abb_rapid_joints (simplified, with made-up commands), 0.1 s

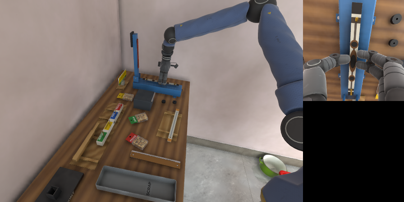R joints 13 123 -46 93 -57 30 18, 379 -952 73, 1 -1 -100, 39 92 0, 14, tips 0 -20 159, 15 17 160, -15 17 160. Torso joints 512. Base. Camera 683 -2 679, -19 -76 -62, -98 18 7
MoveAbsJ [13.2,123.0,-45.6,93.5,-57.4,29.5,18.4], v10, fine, tool0;
g_MoveTo 13.9;
Set_thumb [0.0,-19.5,158.7];
Set_index [15.2,17.0,160.5];
Set_middle [-15.2,16.8,160.4];
Set_torso [512.1];
Set_base [0.0,0.0,0.0];

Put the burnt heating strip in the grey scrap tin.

g_MoveTo 9.0;
Set_thumb [0.0,-16.0,158.7];
Set_index [15.2,16.4,160.4];
Set_middle [-15.2,14.3,159.9];
Set_base [0.0,-0.1,0.0];
